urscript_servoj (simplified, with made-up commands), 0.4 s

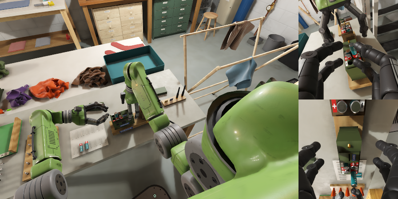R joints 5 -9 67 57 132 149 -51, 519 -183 994, 3 20 -98, -99 17 0, 100, tips 18 -58 147, 18 58 146, -18 58 146, -18 -58 146. L joints -3 13 50 26 112 -121 19, 539 -63 1033, -20 -93 -32, -91 30 -29, 19, tips 18 18 147, 18 -17 147, -18 -17 147, -18 18 147. Torso joints 785. Base. Camera 99 -41 1625, 52 -34 -79, -54 -84 0
right: servoj([0.0857, -0.1548, 1.1667, 0.9909, 2.3026, 2.6007, -0.8857])
right: rq_move(53)
right: set_thumb([0.018, -0.058, 0.147])
right: set_index([0.018, 0.058, 0.146])
right: set_middle([-0.018, 0.058, 0.146])
right: set_ring([-0.018, -0.058, 0.146])
left: servoj([-0.0556, 0.2217, 0.8697, 0.4467, 1.9597, -2.1142, 0.3314])
left: rq_move(217)
left: set_thumb([0.018, 0.018, 0.147])
left: set_index([0.018, -0.017, 0.147])
left: set_middle([-0.018, -0.017, 0.147])
left: set_ring([-0.018, 0.018, 0.147])
set_torso([0.785])
set_base([0.000, 0.000, 0.0000])

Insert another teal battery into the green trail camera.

right: servoj([0.0864, -0.1561, 1.1681, 0.9909, 2.3022, 2.6020, -0.8871])
right: rq_move(54)
right: set_index([0.018, 0.057, 0.147])
right: set_middle([-0.018, 0.058, 0.147])
left: servoj([-0.1164, 0.4806, 0.7856, 0.3856, 1.7844, -2.3594, 0.2426])
left: rq_move(216)
left: set_index([0.018, -0.017, 0.146])
left: set_middle([-0.018, -0.018, 0.147])
